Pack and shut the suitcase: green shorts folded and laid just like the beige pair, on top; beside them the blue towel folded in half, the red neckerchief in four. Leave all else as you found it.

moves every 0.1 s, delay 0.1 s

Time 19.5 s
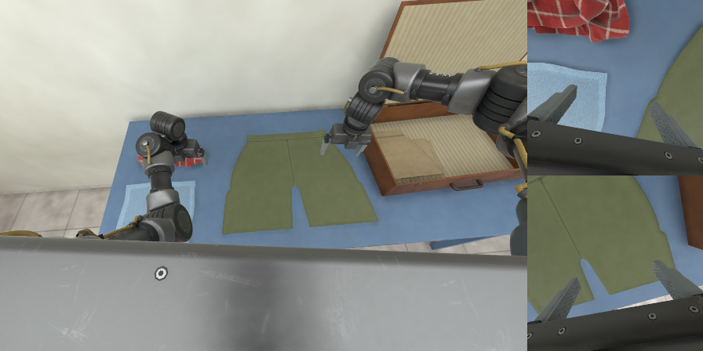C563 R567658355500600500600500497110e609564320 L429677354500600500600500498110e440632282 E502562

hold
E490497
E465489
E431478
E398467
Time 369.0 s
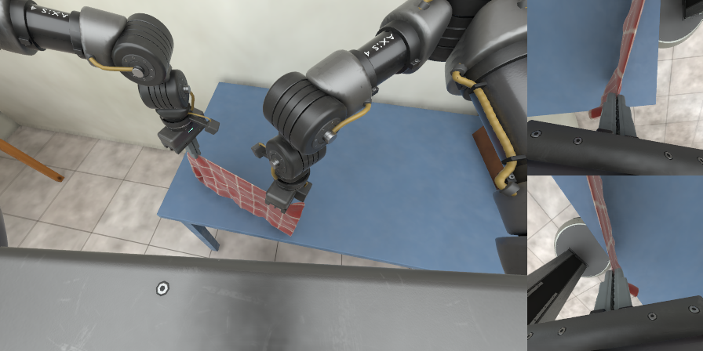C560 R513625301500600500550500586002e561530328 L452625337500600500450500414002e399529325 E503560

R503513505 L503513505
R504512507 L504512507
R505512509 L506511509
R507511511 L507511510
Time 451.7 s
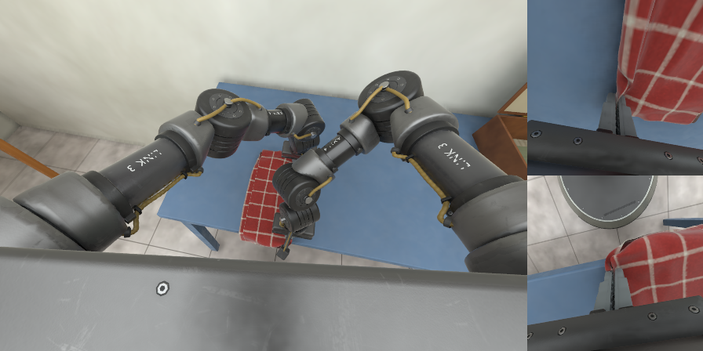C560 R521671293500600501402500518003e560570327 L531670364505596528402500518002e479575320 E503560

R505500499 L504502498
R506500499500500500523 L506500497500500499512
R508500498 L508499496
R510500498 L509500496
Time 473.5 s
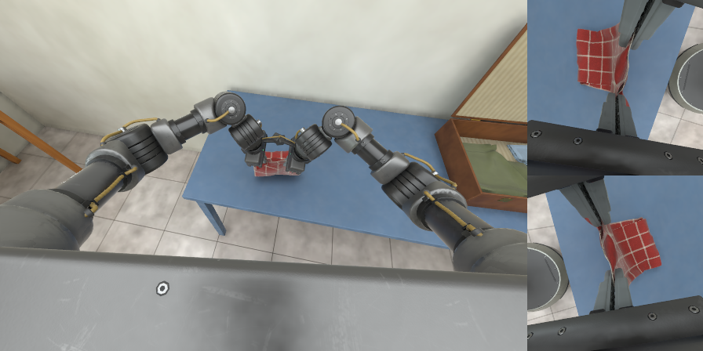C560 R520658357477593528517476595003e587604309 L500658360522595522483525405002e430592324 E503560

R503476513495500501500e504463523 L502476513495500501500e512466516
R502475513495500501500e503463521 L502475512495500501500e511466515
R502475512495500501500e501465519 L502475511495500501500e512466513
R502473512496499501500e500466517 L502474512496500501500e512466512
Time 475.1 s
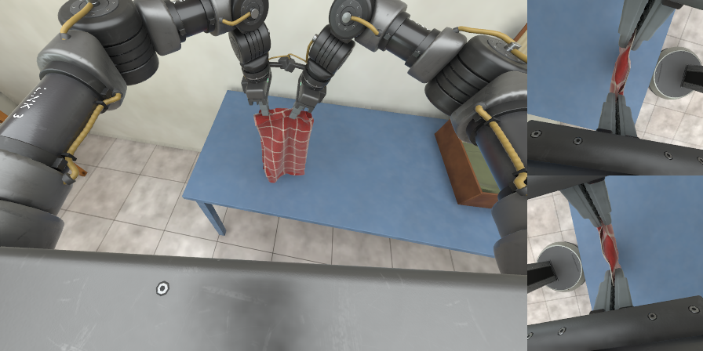C560 R521616370473596508514496599003e586554328 L502617373518598503486505401002e442543335 E503560

R496472493499497500500e500472500 L496472491499498500500e493475498
R496472493e500472499 L496472491499498500500e493475497
R496473493500498500500e501471498 L496473491499498500500e492472495
R496474492500497500500e501472497 L496474490500498500500e491471494
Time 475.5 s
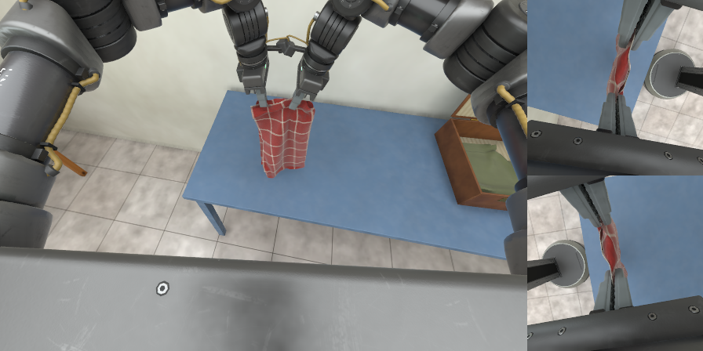C560 R519604368473596506511496599003e586539327 L500604369518598502490504401002e437530333 E503560

R496473490500497500500e501471496 L496474489500497500500e491473494
R496473489e501471495 L495473487e491474493
R496475488499498500500e501472494 L495475487499498500500e491474492
R496477489499497500500e501473494 L496477487500498500500e492474491
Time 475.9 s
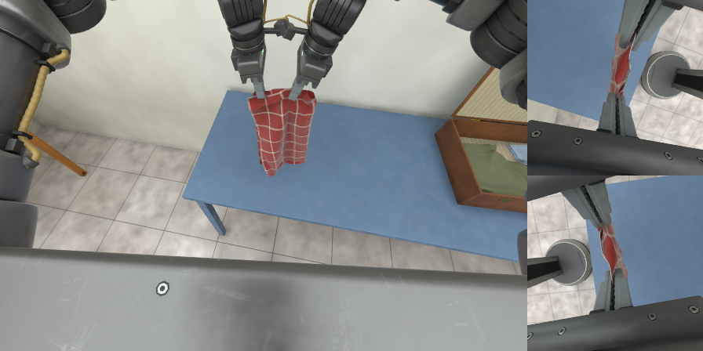C560 R518593364473596506507496600003e587527325 L498593365517598503493504400002e433519330 E503560

R496480491e501476494 L497480489500498500500e495478492
R497485492500499500500e501481494 L497485491e496482493
R498489494500499500500e501486495 L498490494499499500500e497486494
R500494497e502493497 L499495497
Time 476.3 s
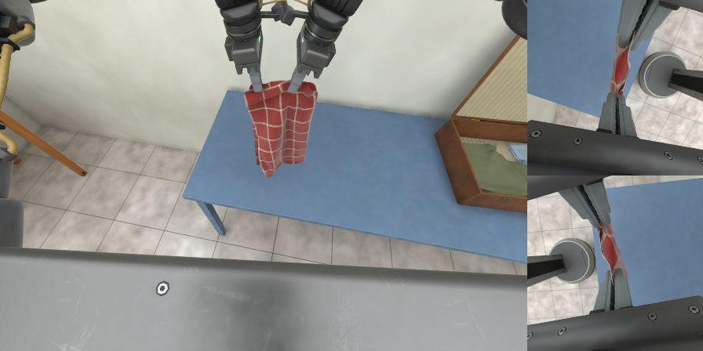C560 R517586360473596505505496600003e587520324 L497586361517598503495504400002e432512328 E503560

Re501498499
hold
L500500500
hold
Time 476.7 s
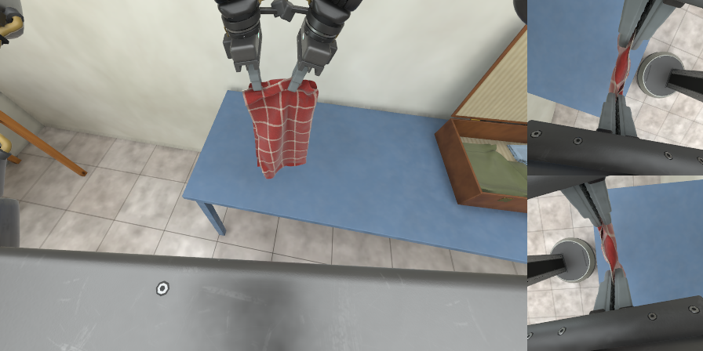C560 R517585359473596504504496600003e587519323 L496585360517598503496503400002e431510327 E503560

hold
hold
hold
hold
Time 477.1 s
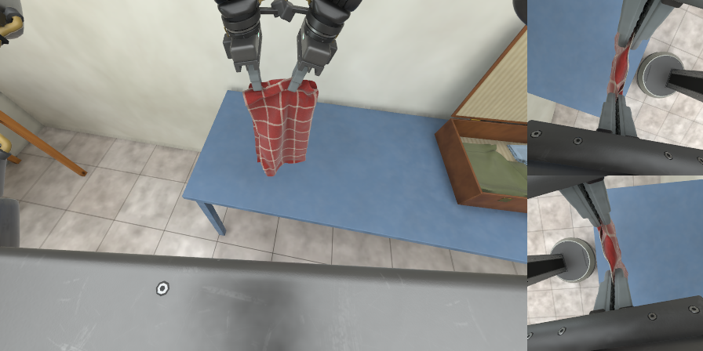C560 R517585360473596505504496600003e587519323 L496585360517598503496504400002e431510327 E503560

hold
hold
hold
hold
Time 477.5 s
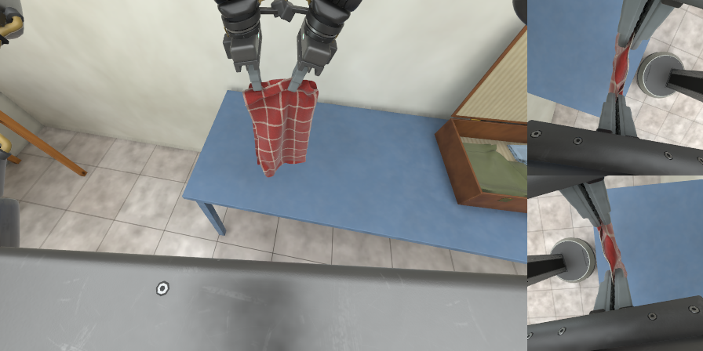C560 R517585359473596504504497600003e587519323 L496585360517598503496503400002e431510327 E503560

hold
hold
hold
hold
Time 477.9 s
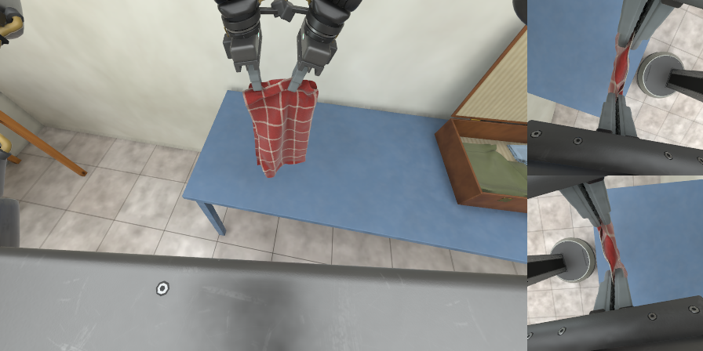C560 R517585359473596504504496600003e587519323 L496585360517598503496504400002e431510327 E503560

hold
hold
hold
R500499500500500502500 L500498500500500501500
R499499500500500503500e506497498 L500497500500500502500e507491496
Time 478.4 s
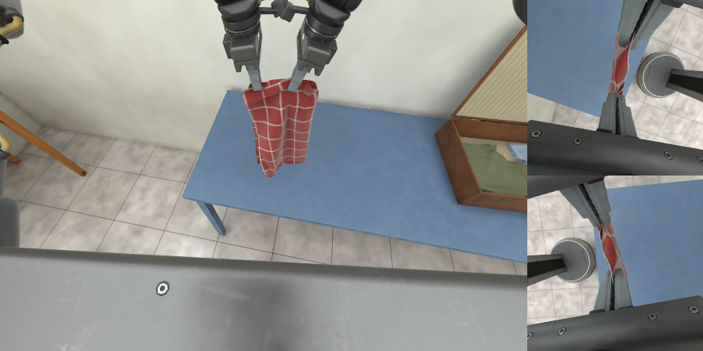C560 R517585359473596505504496600003e587519323 L496585360517598503496503400002e431510327 E503560

R500499500500500504500e509496496 L500495500501499504500e512486494
R500498499500500505500e511498496 L501494499501499505500e516485493
R500497499500500506500 L501493499500500506500e517487493
R500497500500500506500 L500493500500500506500e518487493
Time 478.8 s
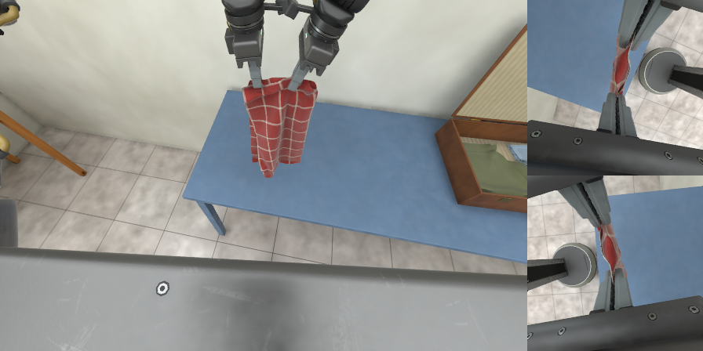C560 R516584360466594505504497600003e591518322 L497583360511599503496504400002e437504324 E503560

R500498500500500505500 L499495501500500505500e515488493
R499499500500499504500 L499497501500500503500e511490494
L499498500500500502500e506495497
hold
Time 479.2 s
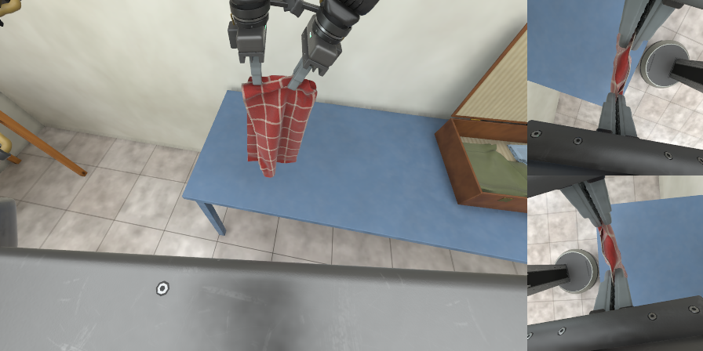C560 R516584360460592504504497600003e594520321 L496581360505600503496504400002e441501322 E503560

hold
L500500500
hold
hold
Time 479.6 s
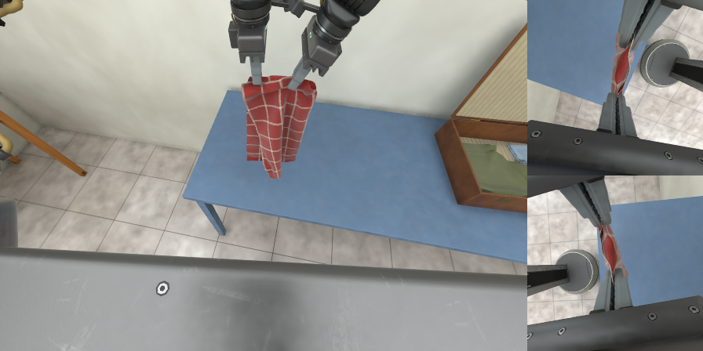C560 R516584360461592504504497600003e595520321 L496581360505600503496504400002e442501322 E503560

hold
hold
hold
hold
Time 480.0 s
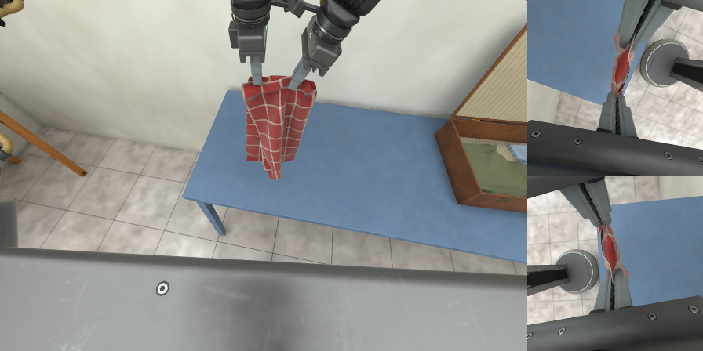C560 R516584360461592504504497600003e594520321 L496581360505600503496504400002e442501322 E503560

hold
hold
hold
hold
hold
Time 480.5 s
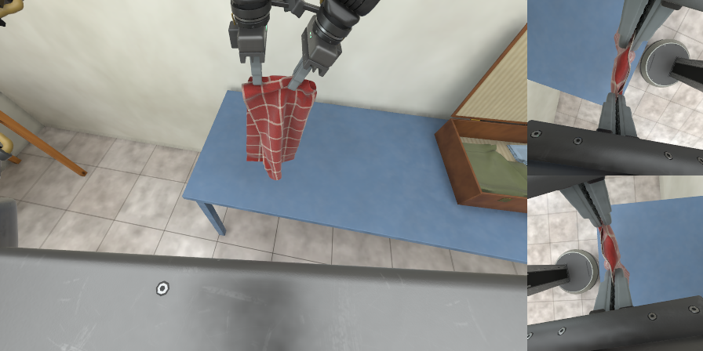C560 R516584360461592504504497600003e594520321 L496581360505600503496504400002e442501322 E503560

hold
hold
R500500500500500499500 L500500500500500499500
R500499500500500498500 L500500500500500498500
R500498499500500496500 L499500500500500497500
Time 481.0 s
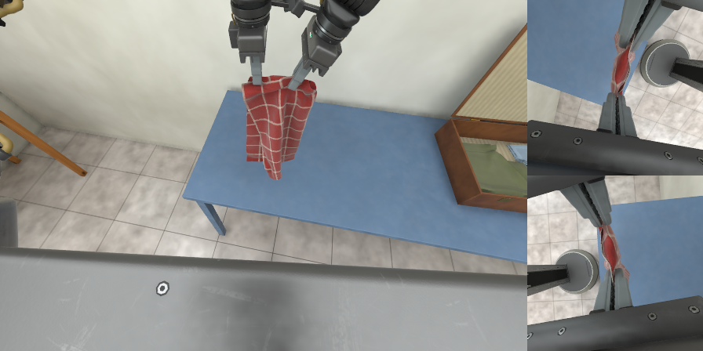C560 R516584360461592504504497600003e593520321 L496581360506600503496504400002e441501322 E503560

R499497499500500495500 L499501499500500496500
R499497499500500495500 L499501499499500494500
R499496500500500494500 L499501500499500494500
R500497500500501494500 L500501500500500494500
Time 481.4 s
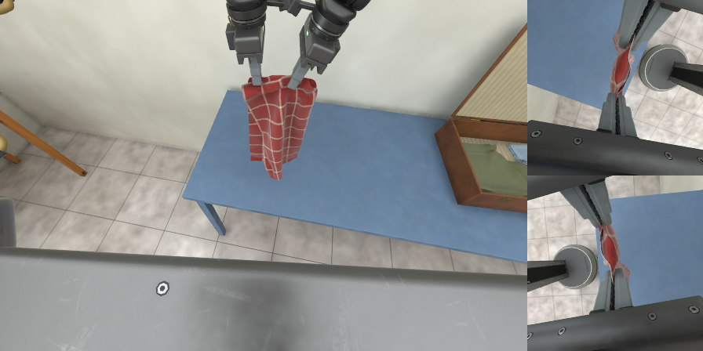C560 R516583359466594504504497600003e590517322 L496582360511599503496504400002e437502323 E503560

R500497500500500494500e484485498 L500501500500500494500
R500496499500500494500 L500501500499500493500
R500495499500500493500e483483496 L500500500499500493500
R500497499500500494500e483485497 L500500499500500494500
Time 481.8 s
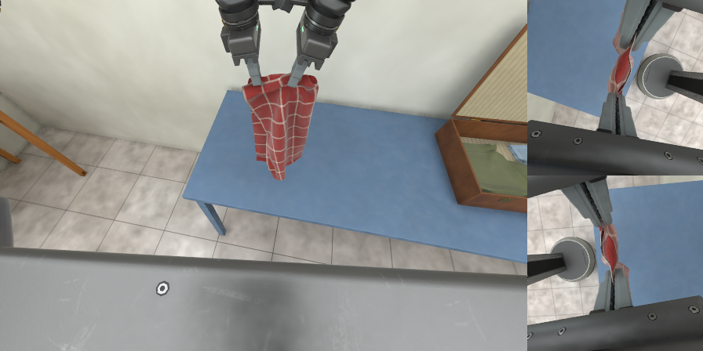C560 R516581359476597505504496600003e582510321 L496582360521598502496503400002e428505324 E503560

R499497500499500495500 L500500500500500495500
R500498500499500496500e488490497 L500501500
R501499500500500497500e492490496 L501501500500500498500
Re497493497
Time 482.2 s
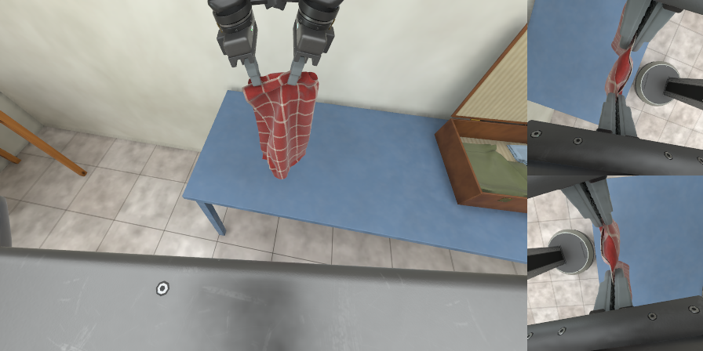C560 R516580359483598504504496600003e578505319 L496582360527596502496504400002e425507325 E503560

hold
R500499499
hold
hold
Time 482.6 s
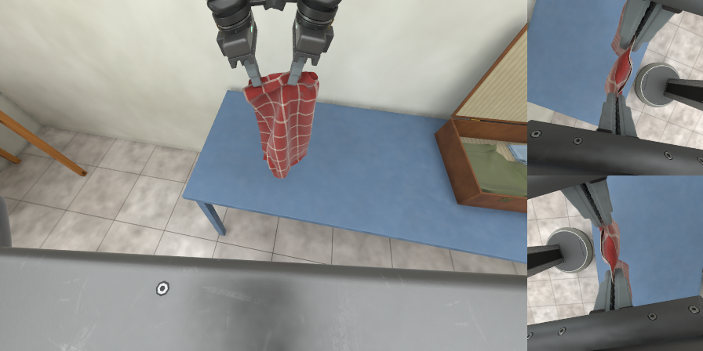C560 R516580359483598505504496600003e577505319 L496582360527596503496504400002e424507325 E503560

hold
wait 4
B500500498
B500500493
B500500485
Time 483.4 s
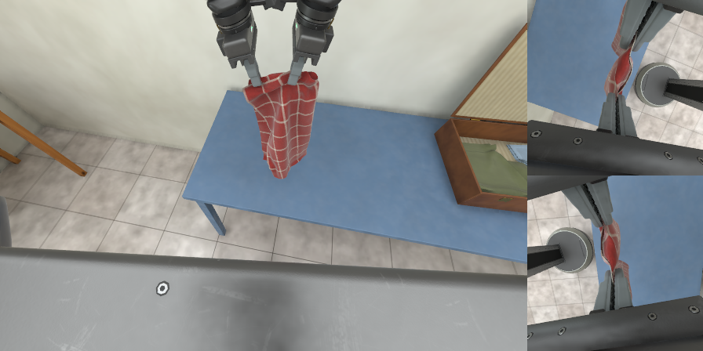C560 R516580359483599504504496600003e577505319 L496582360528596503496504400002e425507325 E503560

B500500477
R503500499 B500500469
L503500499 B500500463
B500500456
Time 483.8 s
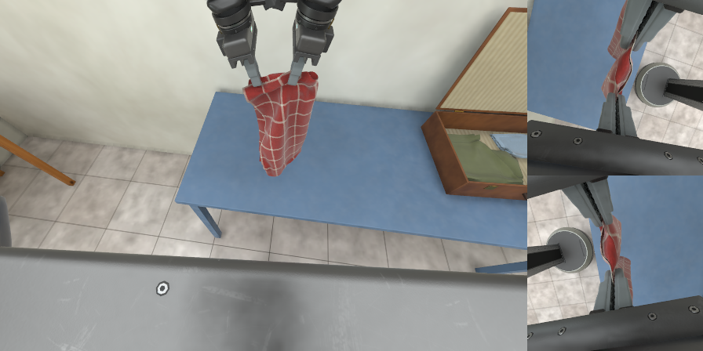C560 R516580359484599504504496600003e576505320 L496582360528596503496504400002e423507324 E503560

B500500450
R501499500 B500500444
B500500439
L501499500 B500500433
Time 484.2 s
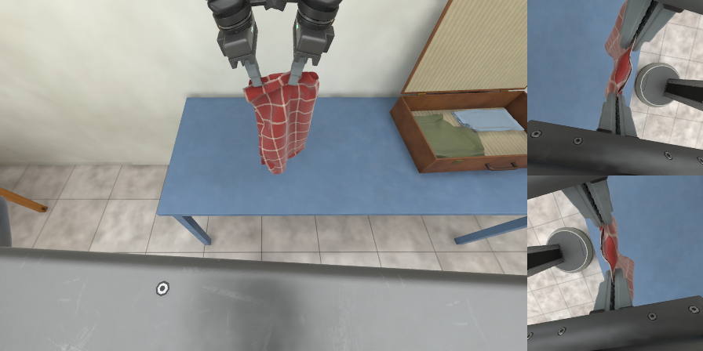C560 R516580359483599504504496600003e576505320 L497582360527596503496504400002e422507323 E503560

R501500499500501500500 B500500428
B500500424
L502500499 B500500420
R501499499 B500500417
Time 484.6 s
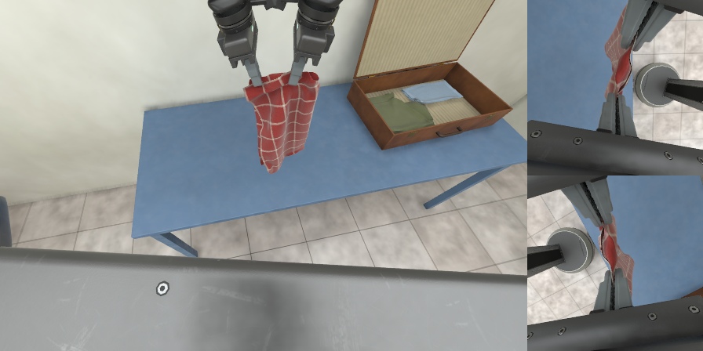C560 R517580359483599504504496600003e578505319 L497582360527596503496504400002e425507325 E503560

B500500415
B500500414
B500500411
B500500411
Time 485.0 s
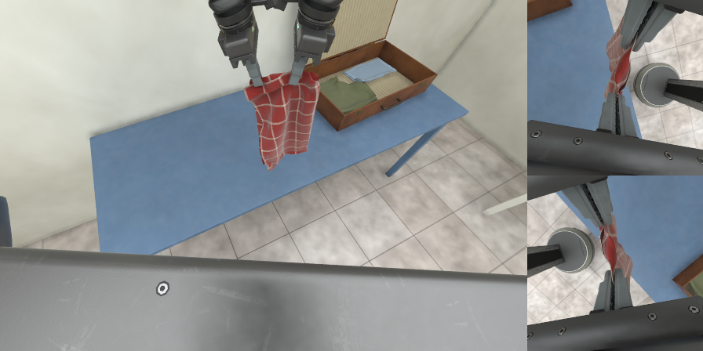C560 R517580359483599504504496600003e575505321 L497582360527596503496504400002e422507322 E503560

B500500410
B500500412
B500500412
B500500414
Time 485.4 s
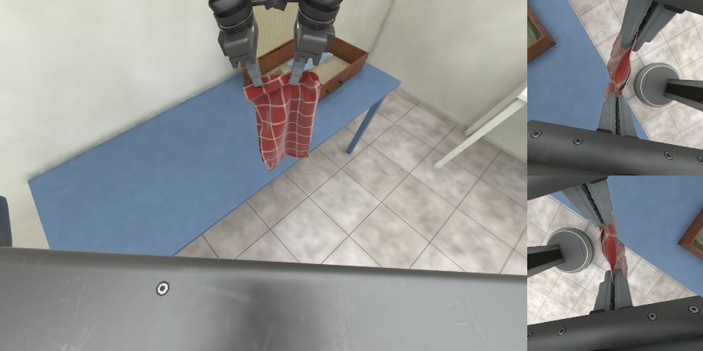C560 R517580359483599504504496600003e578505319 L497582360527596503496504400002e425507325 E503560

B500500417
B500500420
B500500423
B500500427
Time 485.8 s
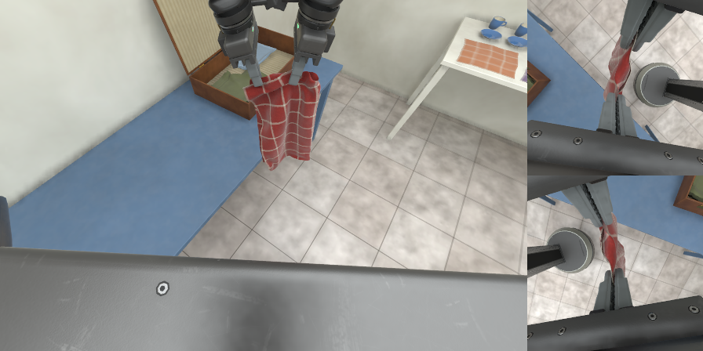C560 R517580359483598504504496600003e578505319 L497582360527596503496504400002e425507325 E503560

B500500432
B500500437
B500500443
L498500499 B500500448
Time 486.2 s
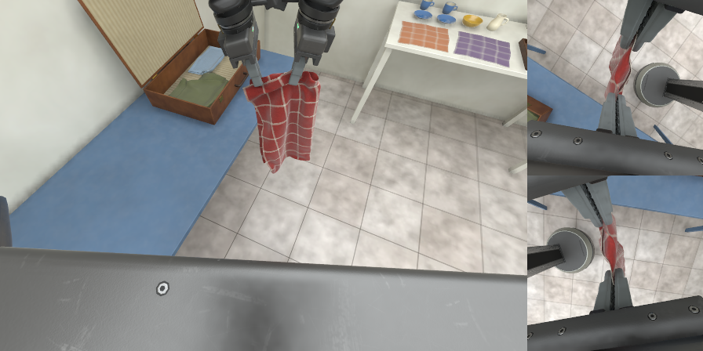C560 R517580359483598504504496600003e575505320 L497582360527596503496504400002e423507323 E503560

R498500500 B500500455
B500500462
B500500469
L498499500 B500500476
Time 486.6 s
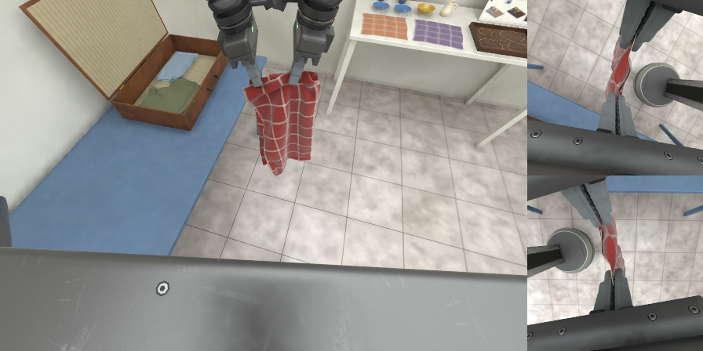C560 R516580359483598504504496600003e577505319 L497582360527596503496504400002e424507325 E503560

B500500483
R498499499 L498500500 B500500491
hold
B503500500
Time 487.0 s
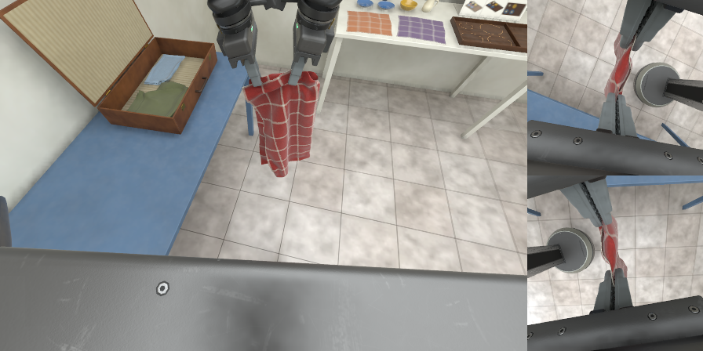C560 R516580359483598505504496600003e577505319 L496582360527596503497504400002e424507325 E503560

B507500500
B511500500
B514500501
L501501502499500500500 B518500500
